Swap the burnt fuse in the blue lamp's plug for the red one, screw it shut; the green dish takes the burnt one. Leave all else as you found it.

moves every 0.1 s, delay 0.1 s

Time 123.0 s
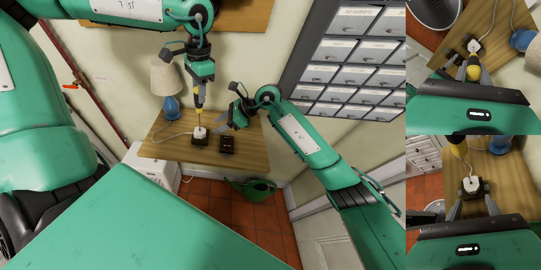C548 R513597346431572512518500598056e606600279 L497567348500600500448500586028e406501334

L499501499500443500500e506484489
L499501499500443500500
L499501499500444500500e504492495
L500501498500444500500e503497499
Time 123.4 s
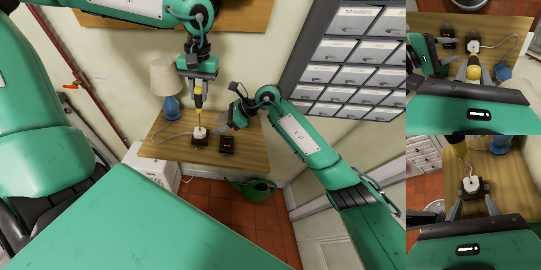C548 R513597346431572512518500598056e607600279 L497567348500600500402500519028e408493328

L500501499500444500500e502500501
L500501498500444500500e501501502
L500501498500444499500e501498499
L500501498500444499500
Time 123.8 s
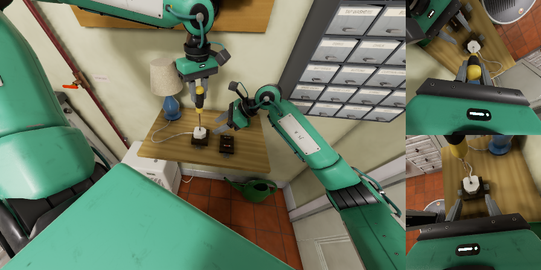C548 R513597346431572512518500598056e606600279 L497567348500600500427500432028e408492327

L500500498500447500500e509484488
L501497498500464500500
L500493499
L500493499500517500500
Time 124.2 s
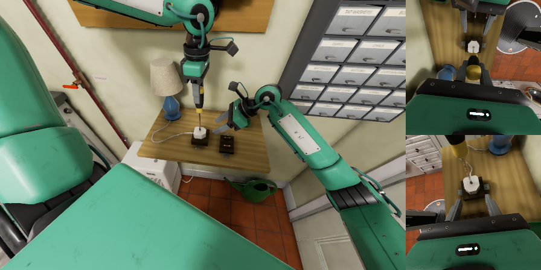C548 R513597346431572512518500598056e606600279 L497567348500600500479500402028e410487323

L500496499501543500500e494516515
L501499499501553500500e493521519
L501499499500555500500
L501499499500555501500e497519516
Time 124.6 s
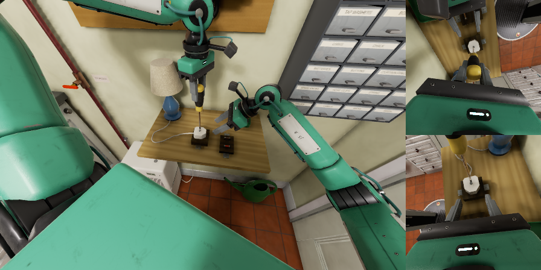C548 R513597346431572512518500598056e607600279 L497566348500600500428500431028e407494328

L501499498501555500500
L501499498500555500500e498518514
L501499498500555500500
L501499499500555500500e500516512
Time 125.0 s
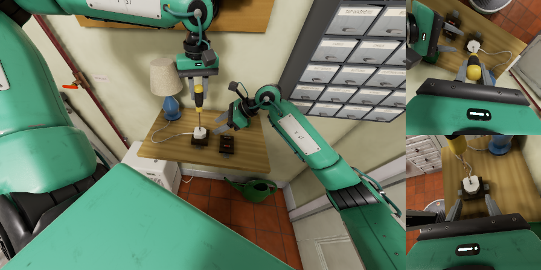C548 R513597346431572512518500598056e607600279 L497566348500600500400500507028e406502334

L501499498501556500500
L501499498501555500500
L501499497500555500500
L501499498500555500500
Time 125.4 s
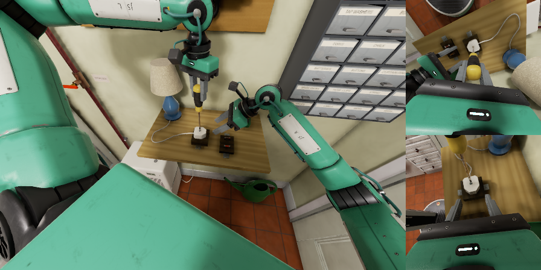C548 R513597346431572512518500598056e607600279 L497566348500600500439500579028e405507337

L501498498501555500500e501513509
L500499498501556500500
L500499497500556501500
L500499497500555501500e502512508
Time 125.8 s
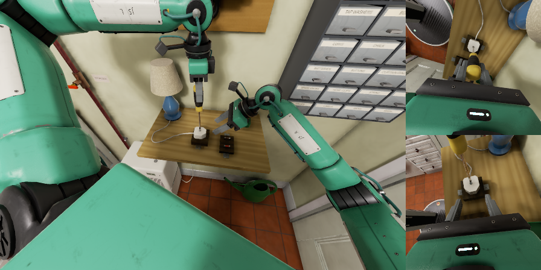C548 R513597346431572512518500598056e607600279 L497566348500600500507500600028e405511340

L501499498500555500500
L500499499500555500500
L500498498500555500500e502502502
L500499497500555500500
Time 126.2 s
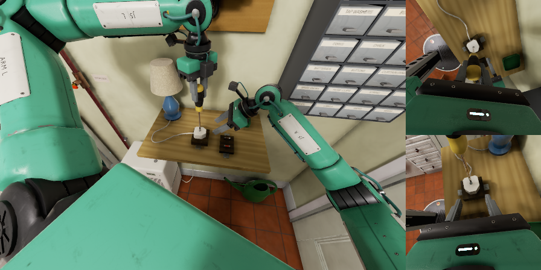C548 R513597346431572512518500598056e607600278 L497566348500600500585500553028e405515342

L500499498501552500500e501497499
L499499499501532500500
L500498498500512501500
L500499498500502501500
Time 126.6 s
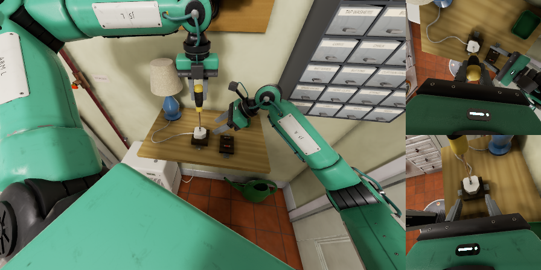C548 R513597346431572512518500598056e607600279 L497566347500600500600500496028e404514342

hold
L500499499500501500500
L500502498500508500500
L501506498500510500500
